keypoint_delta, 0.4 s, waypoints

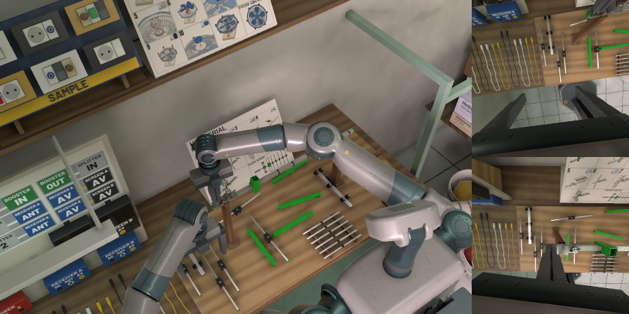R -154 1345 939, 0 100 -1, 91 0 41, 2. L -181 1298 683, 0 100 0, 85 0 53, 128. Base. Camera 1666, -5 77 64, 100 6 0

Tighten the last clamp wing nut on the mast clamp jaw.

R501500499505500520494500484 L500500500 B500500500
